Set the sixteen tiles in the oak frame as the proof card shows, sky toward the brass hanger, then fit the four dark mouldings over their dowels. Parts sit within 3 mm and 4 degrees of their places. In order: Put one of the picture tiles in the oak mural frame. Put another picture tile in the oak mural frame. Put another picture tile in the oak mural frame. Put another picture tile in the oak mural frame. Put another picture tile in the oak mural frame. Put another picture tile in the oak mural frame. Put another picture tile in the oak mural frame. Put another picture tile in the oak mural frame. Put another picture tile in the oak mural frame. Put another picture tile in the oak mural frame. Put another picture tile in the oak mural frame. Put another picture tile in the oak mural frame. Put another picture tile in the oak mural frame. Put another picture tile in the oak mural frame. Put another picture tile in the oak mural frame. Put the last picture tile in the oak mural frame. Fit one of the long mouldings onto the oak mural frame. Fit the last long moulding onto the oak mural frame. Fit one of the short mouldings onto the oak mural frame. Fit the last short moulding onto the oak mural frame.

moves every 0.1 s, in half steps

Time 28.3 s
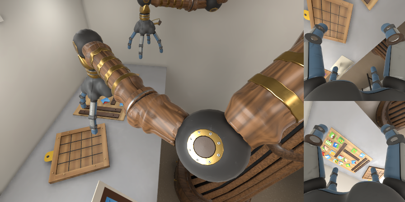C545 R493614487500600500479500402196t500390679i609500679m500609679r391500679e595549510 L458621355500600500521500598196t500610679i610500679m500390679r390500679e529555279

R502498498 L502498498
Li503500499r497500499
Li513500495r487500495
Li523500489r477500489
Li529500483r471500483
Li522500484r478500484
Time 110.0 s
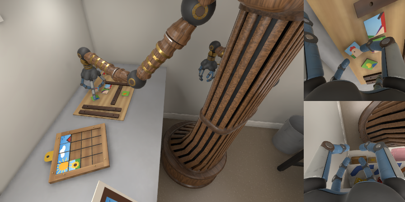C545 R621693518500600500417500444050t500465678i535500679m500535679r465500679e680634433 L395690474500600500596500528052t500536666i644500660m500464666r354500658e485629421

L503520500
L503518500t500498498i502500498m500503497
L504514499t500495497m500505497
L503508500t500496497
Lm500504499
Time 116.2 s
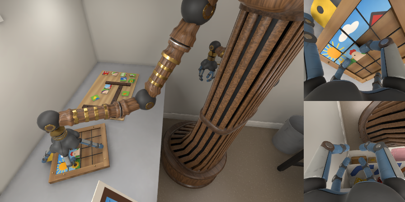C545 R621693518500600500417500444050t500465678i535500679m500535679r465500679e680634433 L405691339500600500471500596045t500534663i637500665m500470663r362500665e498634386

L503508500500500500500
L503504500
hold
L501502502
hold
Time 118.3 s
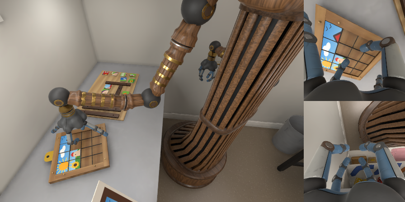C545 R622693518500600500417500444050t500465678i535500679m500535679r465500679e680634433 L408682367499600499510501599053t500536666i645500659m500464666r354500658e504639393

L512500637500550497500i502500498
L512500637502550499500
L512500637502550499500
L515498637502550499500
L515498637503550500500
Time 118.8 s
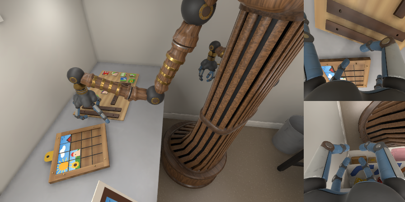C545 R621693518500600500417500444050t500465678i535500679m500535679r465500679e680634433 L411682406500600499556501583053t500536666i646500657m500464666r354500658e510642404

L512498637503550500500
L512498637502550499500
L512498637502550499500e486496518
L514498636502550499500
L514498636503550500500
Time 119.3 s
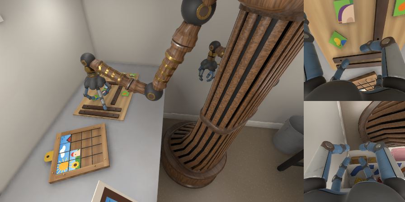C545 R621693518500600500417500444050t500465678i535500679m500535679r465500679e680634433 L414682445500600499589500546053t500536666i646500657m500464666r354500658e508642410

L512500637503552500500
L513506634503552500500
L512514630503548500500
L511522613503544500500
L509522587503538500500e473486518
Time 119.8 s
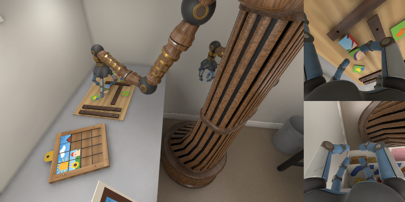C545 R621693518500600500417500444050t500465678i535500679m500535679r465500679e680634433 L417687479501600499600499501053t500536666i646500657m500464666r354500658e500638419

L506516554503524500500
L503508523503512500500
L502502506
hold
hold
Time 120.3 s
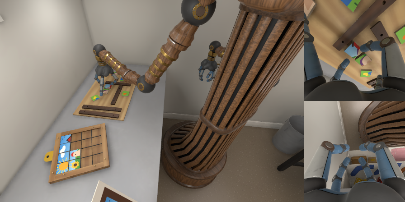C545 R621693518500600500417500444050t500465678i535500679m500535679r465500679e680634433 L418689485501600500600499492053t500536666i646500657m500464666r354500658e497637421

hold
L500508500
L500520500500498503500
L502524499
L502520499t500499498m500503497
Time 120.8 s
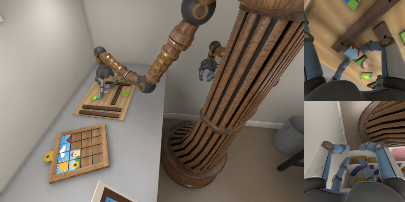C545 R621693518500600500417500444050t500465678i535500679m500535679r465500679e680634433 L417693485500600500600500493052t500536666i646500657m500464666r354500658e498637421

L502514499t500495497m500505497
L503508498m500505497
Lm500504499
Lt500503502m500502499
L503500500t500501501i496500503m500505497r503500503
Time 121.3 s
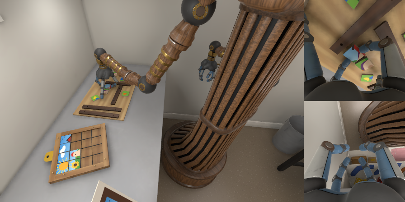C545 R621693518500600500417500444050t500465678i535500679m500535679r465500679e680634433 L417695484500600500600500493046t500534664i646500657m500468663r354500658e499638421

Li493500506r508500506
Lt500497498i492500506m500504498
Li492500506m500504499r508500506
Lt500498499i492500506r507500505
L502494499t500499499i493500505m500503499
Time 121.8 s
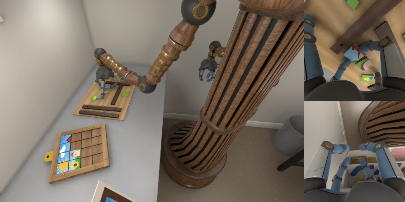C545 R621693518500600500417500444050t500465678i535500679m500535679r465500679e680634433 L417695485500600500600500493045t500533664i634500667m500469663r366500667e499638421

L502488499r505500504
L502480499i498500501r502500501
L502474499i501500500m500502499r499500500
L502466493500496500500i502500499r498500498
L501460482500490500500i502500498r498500498
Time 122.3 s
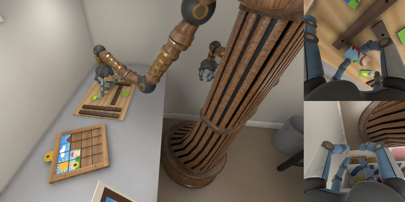C545 R621693518500600500417500444050t500465678i535500679m500535679r465500679e680634433 L417688483499600500600501495045t500533664i633500668m500469663r368500668e499637421

L496462452500478500500i502500498r498500498
L493468422500464500500
L489478395500452500500i502500499r498500499
L487486371500446500500i502500499
L486492361499444498500r499500499e523510464
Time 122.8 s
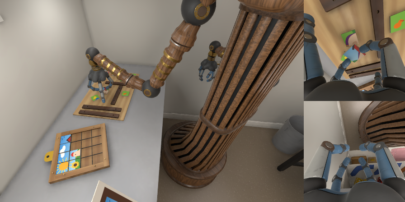C545 R621693518500600500417500444050t500465678i535500679m500535679r465500679e680634433 L414682456499600501593500536045t500533664i636500666m500469663r365500666e505641415

L485496360499444498500
L482498359500444500500
L486500361499444498500
L486498361497444500500
L485498360497444500500
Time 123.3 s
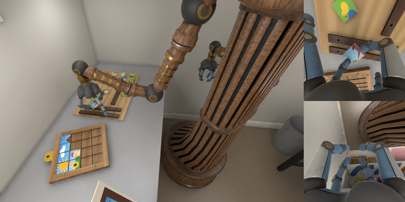C545 R621693518500600500417500444050t500465678i535500679m500535679r465500679e680634433 L409682417500600501560500580045t500533664i636500665m500469663r364500665e509642407

L485498360498444501500
L485496360498444501500
L485496360497444500500e481488462
L486500361497444500500
L485504363498444501500
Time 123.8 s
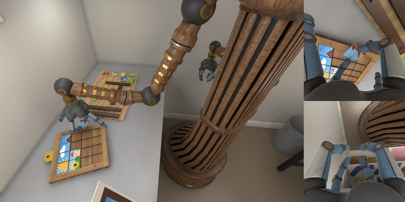C545 R621693518500600500417500444050t500465678i535500679m500535679r465500679e680634433 L405683378500600501509499600045t500533664i636500665m500469663r364500665e504639398

L487510369498444501500
L488516386498450501500
L492518411498460501500
L496512445498474501500
L499504476498486501500
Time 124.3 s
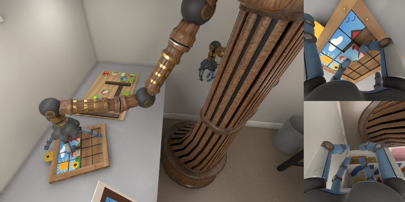C545 R621693518500600500417500444050t500465678i535500679m500535679r465500679e680634433 L402687353500600501471499596045t500533664i636500665m500469663r364500665e497635390

L499500493
hold
hold
L503498500498500501500
hold
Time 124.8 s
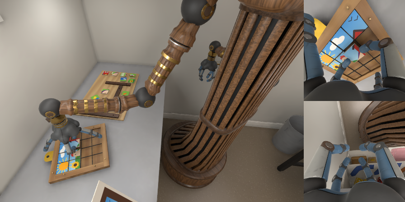C545 R621693518500600500417500444050t500465678i535500679m500535679r465500679e680634433 L402687352500600500470500595045t500533664i636500665m500469663r364500665e497635390

hold
hold
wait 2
L501506502
L501514502
L501516502
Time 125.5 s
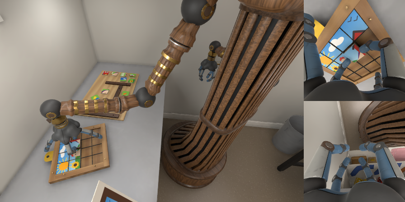C545 R621693518500600500417500444050t500465678i535500679m500535679r465500679e680634433 L401690353500600500470500595045t500533664i636500665m500469663r364500665e497635391

L502512499
L502510499
L503508500
L503504500
L503502500
hold
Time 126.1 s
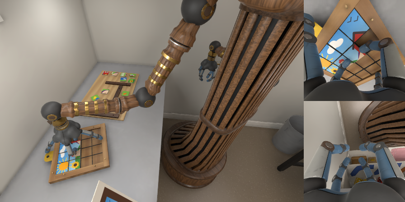C545 R621693518500600500417500444050t500465678i535500679m500535679r465500679e680634433 L401692353500600500470500595045t500533664i636500665m500469663r364500665e497635391

hold
Lm500501500
L503498500t500499500m500501500
Lt500501502m500499500
L503496500m500498500
L503490500t500503503m500497500
L503484500t500501500m500497501
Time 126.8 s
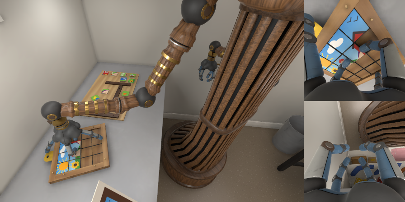C545 R621693518500600500417500444050t500465678i535500679m500535679r465500679e680634433 L401692353500600500470500595048t500535666i636500665m500467663r364500665e497635391

L503478500t500501500i503500498m500496503r497500498
L503476500i506500495r494500496e498498491
L501474504500502500500i507500494r493500495
L502474516500508500500i506500495r494500495
L501478544500516500500r496500497
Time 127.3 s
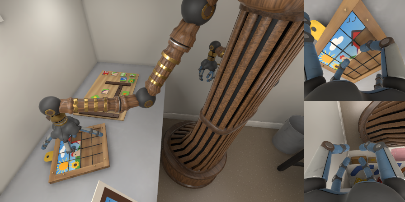C545 R621693518500600500417500444050t500465678i535500679m500535679r465500679e680634433 L401685354500600500473500596052t500536666i643500660m500464666r357500660e498635390

L502480572500526500500i502500498r497500498
L503486599500534500500i501500499
L500490618502538499500
L502496627500538497500
L502496627500538500500r499500499
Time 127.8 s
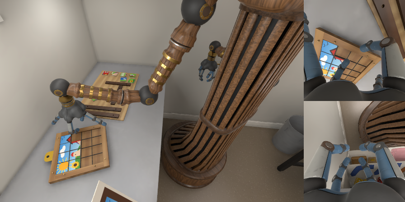C545 R622693518500600500417500444050t500465678i535500679m500535679r465500679e680634433 L402682383500600499504501600053t500536666i646500658m500464666r355500659e501638399

L502498627500538500500e507506525
L502498627502538499500
L502498627503540500500r498500498
L503498629503540500500
L502498627502538499500
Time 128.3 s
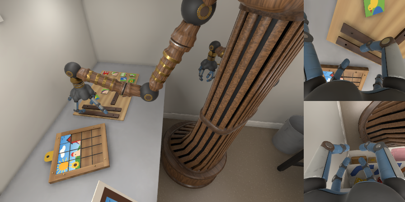C545 R621693518500600500417500444050t500465678i535500679m500535679r465500679e680634433 L402682419500600499542501591053t500536666i646500657m500464666r356500659e502639407

L502496627502538499500
L503496629503538500500e478490524
L503498629501538502500
L502498627501538502500
L502498627503540500500
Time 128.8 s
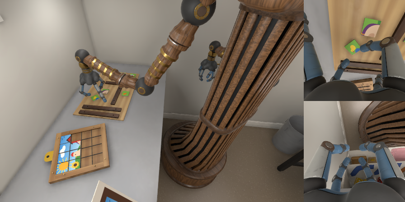C545 R621693518500600500417500444050t500465678i535500679m500535679r465500679e680634433 L402683455500600499572501569053t500536666i646500657m500464666r356500659e495636416

L502496627503540500500
L502496627503538500500
L502496627503538500500e456466544
L502496627503538500500e454462548
L501496628503538500500e456458557
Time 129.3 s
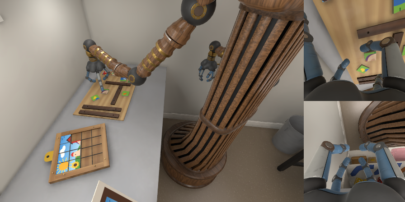C545 R621693518500600500417500444050t500465678i535500679m500535679r465500679e680634433 L402682491501600499593500537053t500536666i646500657m500464666r356500660e483627429

L502498627503540500500e459452565
L502504627502540503500e464446571
L501512623504538502500e469442577
L502520604503534500500
L501522580504528502500r497500497
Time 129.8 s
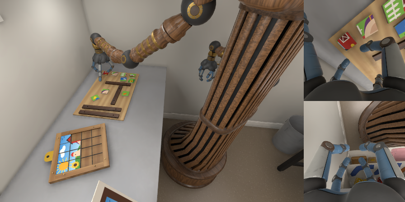C545 R621693518500600500417500444050t500465678i535500679m500535679r465500679e681633433 L403686525501600498600499501053t500536666i646500657m500464666r356500660e473611450

L499516548504518502500
L500506523504510502500
L499500506
hold
L502498499
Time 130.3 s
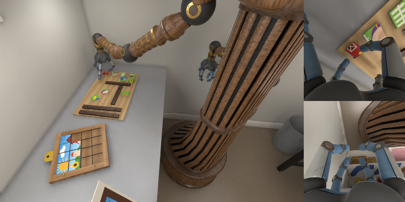C545 R621693518500600500417500444050t500465678i535500679m500535679r465500679e681633433 L402689533500600500600500491053t500536666i646500657m500464666r356500660e472607456

hold
L502500499
L503508498
L502516496
L503520498
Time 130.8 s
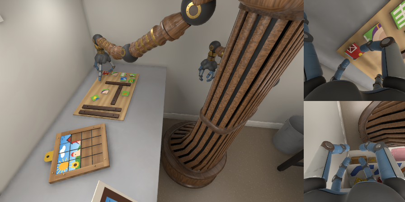C545 R621693518500600500417500444050t500465678i535500679m500535679r465500679e681633433 L402691533500600500600500491053t500536666i646500657m500464666r356500660e473607456

L502518499t500499498m500503497r498500498
L502514499t500495497m500505497
L502508499m500505497
Lm500504499r497500497
Lt500503502m500502499
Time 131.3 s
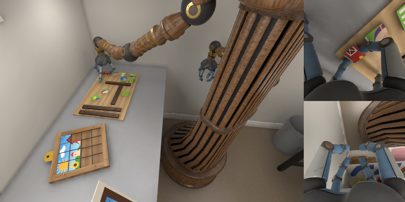C545 R621693518500600500417500444050t500465678i535500679m500535679r465500679e681633433 L402695533500600500600500492045t500532664i646500657m500467663r358500661e473607457

Lt500501501i496500504m500505498r499500499
Li492500506r502500502
Lt500497498i492500506r504500503
Li492500506r504500503
Lt500498498i493500505
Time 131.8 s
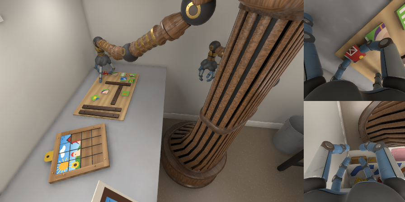C545 R621693518500600500417500444050t500465678i535500679m500535679r465500679e681633433 L402695533500600500600500492045t500533664i637500664m500469663r362500665e473607457

L503494498i493500505m500503499r504500503
L502488499
L503480500t500499500i499500501m500502499r502500501
L502472499i501500499
L502466493t500499499i502500498
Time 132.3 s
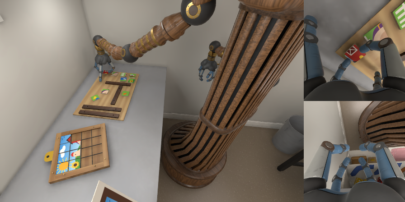C545 R621693518500600500417500444050t500465678i535500679m500535679r465500679e681633433 L402692532500600500600500492045t500533664i631500669m500469663r366500667e473608456

L502460483499504498500i503500498
L501462456499512498500
L499468427500516500500i502500499r499500499
L500480399500520500500i501500499e508544418
L498486380499526498500
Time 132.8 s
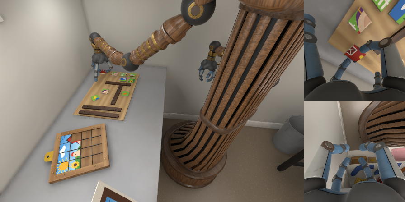C545 R621693518500600500417500444050t500465678i535500679m500535679r465500679e681633433 L402683517499600501598501480045t500533663i635500666m500469663r365500666e474617441

L498494370499526498500i501500499r499500499
L500498369499526498500
L500500369497526500500
L498500370497526500500
L498500370497524500500e525524430
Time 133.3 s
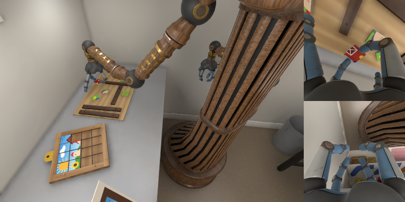C545 R621693518500600500417500444050t500465678i535500679m500535679r465500679e680633433 L401682481499600501589501455045t500533663i635500665m500469663r364500665e483628418

L499498367496524498500
L499498367498526497500
L500500369499526498500
L499500367497526500500
L500500369497526500500
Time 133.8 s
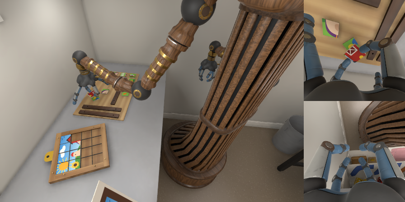C545 R621693518500600500417500444050t500465678i535500679m500535679r465500679e680634433 L400682444500600501576501435045t500533663i636500665m500469663r364500665e492634401

L498498370497524500500e520504447
L497498368499524498500
L497498368499526498500
L500498369497526500500
L500498369498524501500
